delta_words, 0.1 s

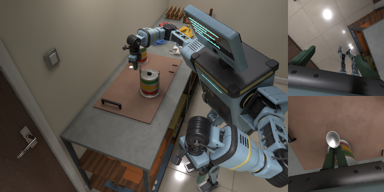R -92 872 1204, -1 100 2, 37 -2 93, 10. L 142 719 375, 0 100 0, -40 0 92, 110. Base. Camera 1077, -3 69 72, 100 4 0

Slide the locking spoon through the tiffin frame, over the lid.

R right 3 down 1 near 2 close 10 L right 0
